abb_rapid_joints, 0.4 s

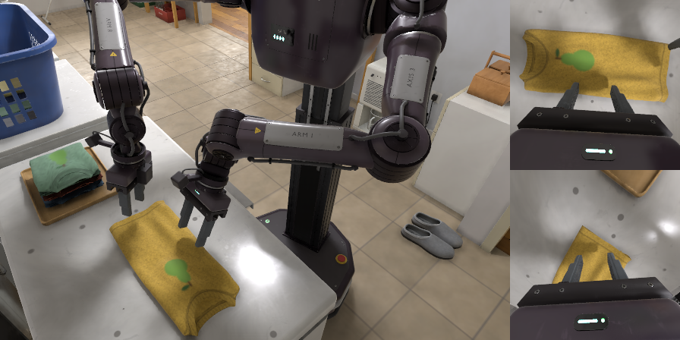R joints 97 34 -117 92 -63 -5 38, 537 -185 76, 16 -5 -99, -93 -35 -14, 46. L joints 62 18 -82 92 -66 -49 132, 512 -28 54, 45 -12 -88, -26 -97 0, 60. Torso joints 801. Base. Camera 837 362 665, -62 -42 -66, -56 83 0
T_ROB_R: MoveAbsJ [96.7,34.0,-117.4,92.2,-63.5,-5.1,37.7], vmax, fine, tool0;
T_ROB_R: g_MoveTo 46.5;
T_ROB_L: MoveAbsJ [61.6,18.3,-82.3,91.8,-65.8,-48.7,131.7], vmax, fine, tool0;
T_ROB_L: g_MoveTo 59.8;
Set_torso [800.8];
Set_base [0.0,0.0,0.0];

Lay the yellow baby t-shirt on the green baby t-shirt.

T_ROB_R: MoveAbsJ [96.9,26.6,-119.2,82.3,-61.7,-0.7,20.0], vmax, fine, tool0;
T_ROB_R: g_MoveTo 53.5;
T_ROB_L: MoveAbsJ [61.6,18.4,-82.3,91.9,-65.8,-48.6,131.7], vmax, fine, tool0;
T_ROB_L: g_MoveTo 59.6;
